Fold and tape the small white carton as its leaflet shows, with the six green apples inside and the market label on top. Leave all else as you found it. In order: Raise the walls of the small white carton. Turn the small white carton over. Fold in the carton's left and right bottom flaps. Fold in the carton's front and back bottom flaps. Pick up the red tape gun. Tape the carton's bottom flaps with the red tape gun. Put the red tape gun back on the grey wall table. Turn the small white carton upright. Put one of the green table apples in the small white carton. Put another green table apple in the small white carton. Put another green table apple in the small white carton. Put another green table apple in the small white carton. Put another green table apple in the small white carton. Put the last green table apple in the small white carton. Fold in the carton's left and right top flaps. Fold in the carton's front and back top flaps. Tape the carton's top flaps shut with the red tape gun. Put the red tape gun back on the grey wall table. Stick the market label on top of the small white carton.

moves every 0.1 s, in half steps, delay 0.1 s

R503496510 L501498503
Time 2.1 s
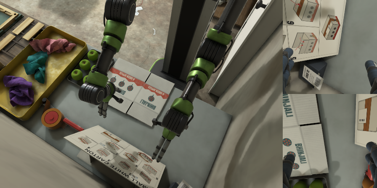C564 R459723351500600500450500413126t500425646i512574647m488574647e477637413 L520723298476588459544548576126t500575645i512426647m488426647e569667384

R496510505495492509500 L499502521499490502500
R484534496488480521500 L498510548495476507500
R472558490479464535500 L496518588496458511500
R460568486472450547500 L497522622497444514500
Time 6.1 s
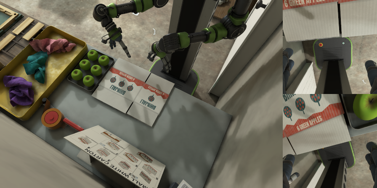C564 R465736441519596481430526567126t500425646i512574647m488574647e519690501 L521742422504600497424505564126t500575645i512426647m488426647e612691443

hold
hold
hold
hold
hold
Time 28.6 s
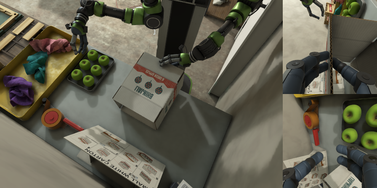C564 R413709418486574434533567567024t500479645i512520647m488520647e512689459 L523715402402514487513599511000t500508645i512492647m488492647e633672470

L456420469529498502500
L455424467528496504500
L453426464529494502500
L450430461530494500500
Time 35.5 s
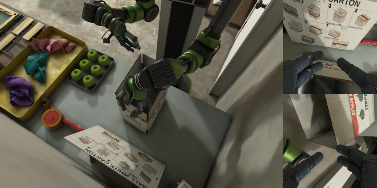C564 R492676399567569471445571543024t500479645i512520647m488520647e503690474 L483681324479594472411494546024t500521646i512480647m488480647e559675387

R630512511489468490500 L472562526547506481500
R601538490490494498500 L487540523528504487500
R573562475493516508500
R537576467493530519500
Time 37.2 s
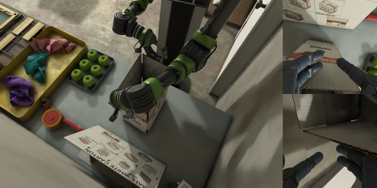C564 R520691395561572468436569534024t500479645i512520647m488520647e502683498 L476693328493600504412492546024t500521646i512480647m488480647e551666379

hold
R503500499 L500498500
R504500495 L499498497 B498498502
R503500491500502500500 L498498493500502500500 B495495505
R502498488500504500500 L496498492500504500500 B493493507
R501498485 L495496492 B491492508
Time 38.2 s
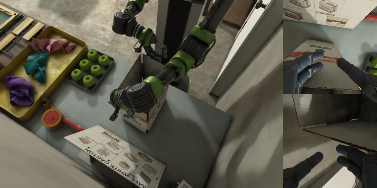C564 R520691396562572468436569533024t500479645i512520647m488520647e495685500 L476693329492600504412491546024t500521646i512480647m488480647e549663383

R504498484 L498498487500504500500 B494494506
R504498489 L501498492 B496496504
R504500495500502500500 L501498496
hold
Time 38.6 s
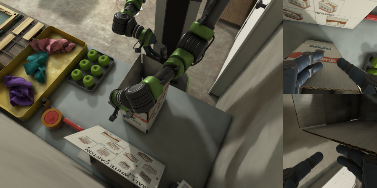C564 R519691395562572468436569533024t500479645i512520647m488520647e491686500 L476693328493600504412491547024t500521646i512480647m488480647e548660384

R504500501
hold
hold
hold
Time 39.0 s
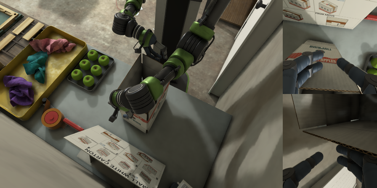C564 R520691395562572468437569534024t500479645i512520647m488520647e491685501 L476693328492600504412491547024t500521646i512480647m488480647e547660384

R507478511503490497500 L515484486491498507500
R508458518506482494500 L534470470482496515500
R500442511508478496500 L565450455470490523500
R484440496508482503500 L589436453467486526500
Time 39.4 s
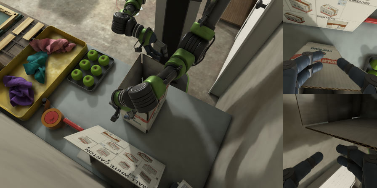C564 R520688396564571472436570532024t500479645i512520647m488520647e490686498 L478691326489599499412490546024t500521646i512480647m488480647e550662384

R456446469507494517500 L604436471470482523500
R431452443506506530500 L604446499479482516500
R411460421505520538500 L599468538
R400468413504528542500 L590486569497498501500
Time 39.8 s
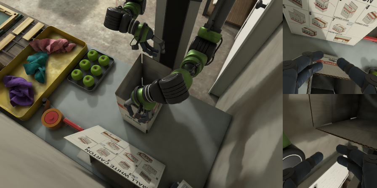C564 R515679394562575479431566530024t500479645i512520647m488520647e488691481 L492682319476595482410485541024t500521646i512480647m488480647e562671389

R396478418503532544500 L580508597505508493500
R396490429505528546500 L570520612510516489500
R412510456509516546500 L556524605511520487500
R434528483515504541500 L542520585510518489500
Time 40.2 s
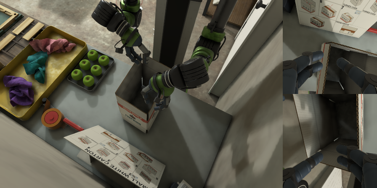C564 R494674377534590473422543546024t500479645i512520647m488520647e481691459 L509680334476595481410486542024t500521646i512480647m488480647e570680399

R458542510519492535500 L524514551507512492500
R475546523520484528500 L510506525
R488534521515486518500
hold
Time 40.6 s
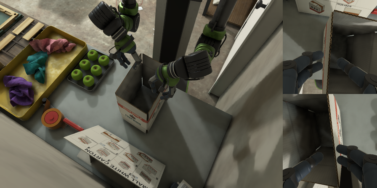C564 R484681377513598484414519547024t500479645i512520647m488520647e480690453 L515683345480597487413489548024t500521646i512480647m488480647e573683405

hold
hold
hold
R499516504 L504516501
R499534504 L506534500
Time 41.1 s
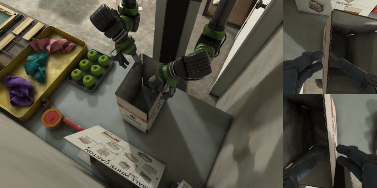C564 R484683378510599487412514545024t500479645i512520647m488520647e480690453 L515683345480597487413489548024t500521646i512480647m488480647e573683405

R498548506 L508546501501500503500
R498546506 L508546501
R494532506498500499500 L511532498502502505500
R488514509498500495500 L515516495504502508500
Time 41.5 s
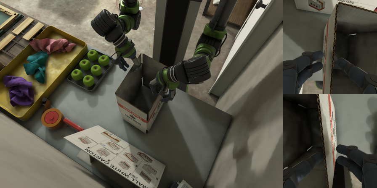C564 R483690378510599488412514545024t500479645i512520647m488520647e481691458 L516690344479597488413488548024t500521646i512480647m488480647e575685408

R484504509495500492500 L520504490505502510500
R481500510493500489500 L523500489506504513500
R481502512492500487500 L525502490507504515500
R483502513492498487500t500501500 L523502489507504515500
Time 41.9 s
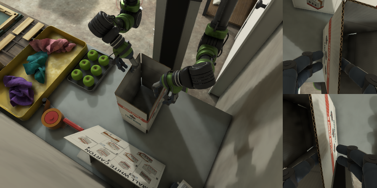C564 R480692379514598485413519545025t500478645i512520647m488520647e482692461 L518692343474596491415481549025t500523646i512480647m488480647e577685408

R485502512493498489500 L520502490508502513500t500497499
R488502510496498492500t500503500 L517502493505502510500
R491502507498500495500t500505499 L510502495504502508500t500495499
R497502503501500498500t500506499 L504500499501500503500t500494499
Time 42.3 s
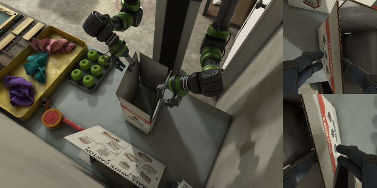C564 R478693381521596481414527543028t500475646i512520647m488520647e482692464 L521693341466594496418473550027t500525646i512480647m488480647e580685407

R509498499504500506500t500507498 L492496505498498495500t500493498
R519496494506500513500t500508498 L481494512492496487500t500492498
R525494490509502516500t500508498 L473492516490496481500
R527494489507502515500 L472492518490496481500
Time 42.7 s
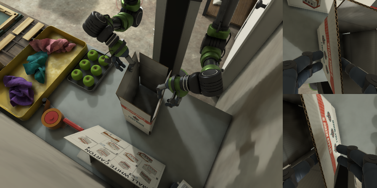C564 R479693380520596482414525543025t500477646i512520647m488520647e482692463 L521693342467594495417474550025t500522646i512480647m488480647e579685407

R520496492507502511500 L480494514t500496499
R511498498502500505500 Lt500498499
Rt500498500 Lt500502501
Rt500496501 Lt500504501
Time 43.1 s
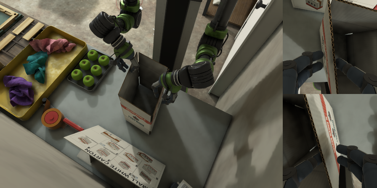C564 R482692379513598486412518545020t500483645i512520647m488520647e482691461 L517692343475596490415483549020t500517644i512480647m488480647e577685408

hold
R501494503 L501494503
R501474503 L501474503
R502452501t500499500 L500450500
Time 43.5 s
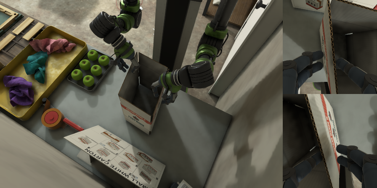C564 R482692379512598486412517545023t500480645i512520647m488520647e482691461 L517692344475596490415483549023t500520645i512480647m488480647e577685408

R506438494494500498500 L495438492497496501500
R515434486489500494500 L485436478494492504500
R539430476475498480500 L465438449490486511500
R562426469463496466500 L445436423486480516500
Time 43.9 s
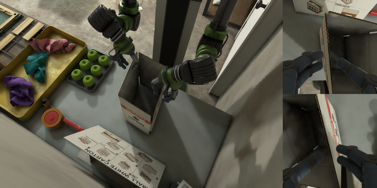C564 R483683378514598483413520544024t500479645i512520647m488520647e480691455 L516683342474596488414482548023t500521645i512480647m488480647e574683404

R580432480461492456500 L428440404485476518500
R587444501464488451500 L417446400486478516500
R585468535475482453500 L411464411491484507500
R582490561484480456500 L409488433497492497500
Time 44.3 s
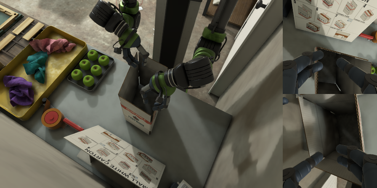C564 R496671373536586464419548533024t500479645i512520647m488520647e481691458 L504672326467592477410477538023t500521645i512480647m488480647e568677394

R577516587496476463500 L410524468507504486500
R572536602506474470500 L413556500517514476500
R566554607513476477500 L421584531528522470500
R558566598517484483500 L430598552533524467500
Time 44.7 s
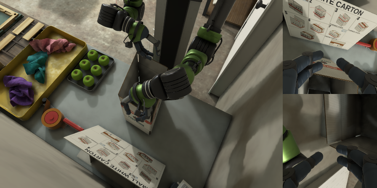C564 R511672386560573467429567520024t500479645i512520647m488520647e487691476 L488675318474595481409482537023t500521645i512480647m488480647e558668386

R546570567516496491500 L448592556531518473500
R533568533512510496500 L463570548525512479500
R517562495506522500500 L483540530515506488500
R507552475502530505500
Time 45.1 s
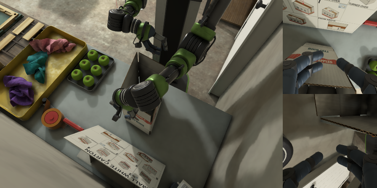C564 R519682399567570476433571522024t500479645i512520647m488520647e491687495 L478689326489599500411490545023t500521645i512480647m488480647e549661384

R501534475501524504500 L501504504
R501516485
hold
hold
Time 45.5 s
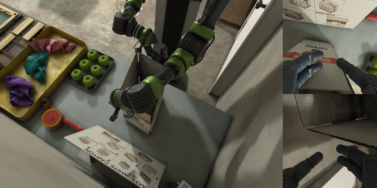C564 R520691395562572468436570533024t500479645i512520647m488520647e491685501 L477693328492600504412491546023t500521645i512480647m488480647e548660384

hold
R503472503 L504474501
R501446503499498497500 L506452500
R491430497494490487500 L517452493500498500500
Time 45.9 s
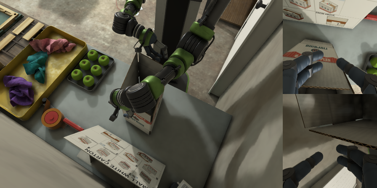C564 R520688395562572468437570534024t500479645i512520647m488520647e490686501 L477691328492600504412491546023t500521645i512480647m488480647e548660384

R474430491486480474500 L534474487501496498500
R435436481479478471500 L568508469503492499500
R398446470472482477500 L599534455504486501500
R371468464475490493500 L625554449504484506500
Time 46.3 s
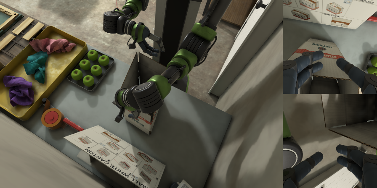C564 R513676393574559469444580520024t500479645i512520647m488520647e492689490 L484688325493600505410491543023t500521645i512480647m488480647e550660382

R360492463481500506500 L636558453503482510500
R360520463491510518500 L643560464501484520500
R367546463501518526500 L640558478500486530500
R381572459509520529500 L623554508498494540500
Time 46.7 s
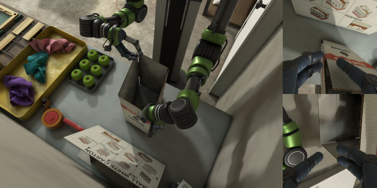C564 R488676385572558462441580512024t500479645i512520647m488520647e488692473 L508699316484599505407483534023t500521645i512480647m488480647e564668383

R397594456514522531500 L599550538497502544500
R422616457516520531500 L574556578497510539500
R446632461516518531500 L559566608497518533500
R470642472514512531500 L548572628499522525500
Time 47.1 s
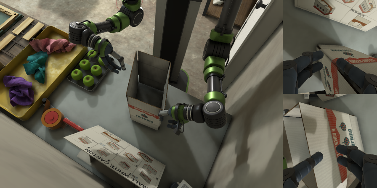C564 R470693378555573459431567526024t500479645i512520647m488520647e483692466 L524708324460591505415461535023t500521645i512480647m488480647e580680395

R489644483515506529500 L544572631502522518500t500501500
R501626492512500526500 L537560615502518511500
R507598498510498520500 L528546593504514508500
R506558502 L516526557
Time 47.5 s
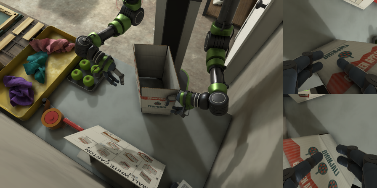C564 R468718374542584465422553534024t500479645i512520647m488520647e484692467 L532720345451586510425452545024t500521645i512480647m488480647e587688415

L508512526
hold
hold
Lt500499500
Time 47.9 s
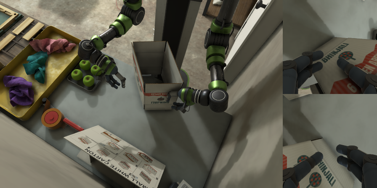C564 R468723374539586466420549534024t500479645i512520647m488520647e484692468 L533723350450586513426450546024t500522645i512480647m488480647e588690420

hold
hold
R507474498489494507500t500498500i500502500m500502500 L514496484
R517444495478488513500 L525492466499500497500t500502500i500498500m500498500
R527408491465482521500 L521486452492492487500
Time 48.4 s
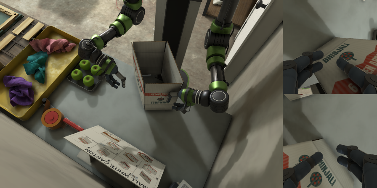C564 R468722374538586465419549533025t500478645i512520647m488520647e485692468 L534723350450586513426450546023t500521645i512480647m488480647e588690420

R536384489456478527500 L507482451484482473500
R540368489451476529500 L496474447471470458500
R542364490451476531500 L492464446461462450500
R546372491452476532500 L496450446453456447500
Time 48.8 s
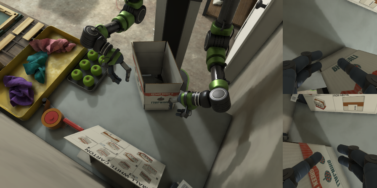C564 R475700371529579447408539508028t500477645i512522647m488522647e486692471 L536720339466594497414470541027t500523645i512478647m488478647e587689416

R551386493456476533500 L504436446448454449500
R563418497463476531500 L515420452444454454500
R571452504472474530500 L527408461441454457500
R574484514479472529500 L533394478438454461500
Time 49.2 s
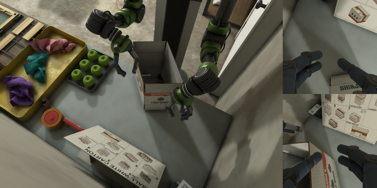C564 R482682370523570433403521489028t500477645i512522647m488522647e486692471 L537710330497594467403504522027t500523645i512478647m488478647e583689420

R569504521487474525500 L538386495436452464500
R546510519492482516500 L537382520439454469500
L533388544440458476500
L524404570446464485500
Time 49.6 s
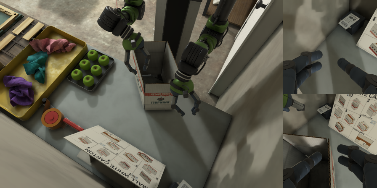C564 R494681372522567429404504473028t500477645i512522647m488522647e486691475 L544691327530573438405528487027t500523645i512478647m488478647e582690426

L512426591453472494500
L495458613464484506500
L481486629475498516500
L471512639488510528500
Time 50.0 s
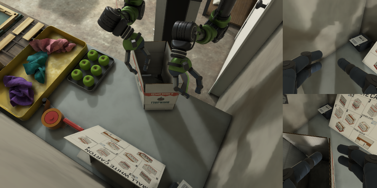C564 R494682372523567429404503472028t500477645i512522647m488522647e487691476 L546676344544551426410522462027t500523645i512478647m488478647e589692438

L466528636497518533500
L470534619506522532500
L475532593508520524500
L486520557507514515500
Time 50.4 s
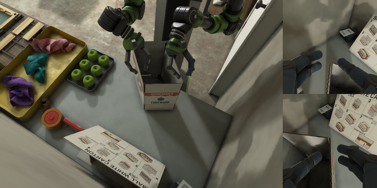C564 R495682372523567429404503472028t500477645i512522647m488522647e487691476 L540679365529554421405506469027t500523645i512478647m488478647e608690449

hold
L497504508
L499502502502500501500
L499502502
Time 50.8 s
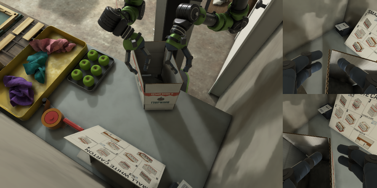C564 R495682372523567429404503472028t500477645i512522647m488522647e487691476 L538682371520558421403500475027t500523645i512478647m488478647e615688450

R501500503 L501502503
R501512503 L499512502
R501524503 L500524500
R499536502 L500536500
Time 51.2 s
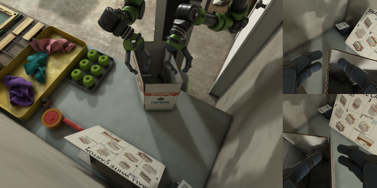C564 R495682372523567429404503472028t500477645i512522647m488522647e487691476 L538682372520559422403500475027t500523645i512478647m488478647e615688450

R499540502 L500540500
R499540502 L500540500
R499536502 L500536500
R501522503 L501524503
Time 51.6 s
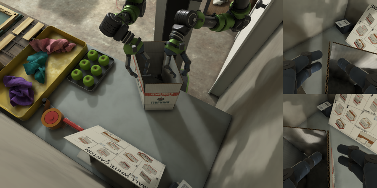C564 R495690372523567429404503472028t500477645i512522647m488522647e488691480 L538690371520559422403500475027t500523645i512478647m488478647e618687452

R501510503 L499512502
hold
Rt500504500i500495500m500496500 Lt500496500i500505500m500504500
Rt500505500i500494500m500495500 Lm500505500
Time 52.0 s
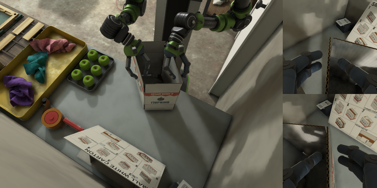C564 R495692372523567429404503472028t500477645i512522647m488522647e488691482 L538693371520559422403500475027t500523645i512478647m488478647e619687452

Rt500505500m500495500 Lt500495500i500505500m500505500
Rt500505500i500494500m500495500 Lt500495500i500506500m500505500
Rt500505500i500494500m500495500 Lt500495500i500506500m500505500
Rt500505500i500494500m500495500 Lt500495500i500506500m500505500
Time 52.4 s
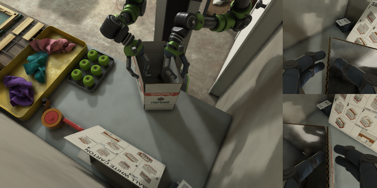C564 R495692372523567429404503472016t500483645i512516647m488517647e488691482 L538693371520559422403500475016t500517645i512484647m488484647e619687452

Rt500505500i500494500m500495500 Lt500495500i500506500m500505500
Rt500505500i500494500m500495500 Lt500495500i500506500m500505500
Rt500505500i500494500m500495500 Lt500495500i500506500m500505500
R499500502t500505500m500495500 Lt500495500i500502499m500505500
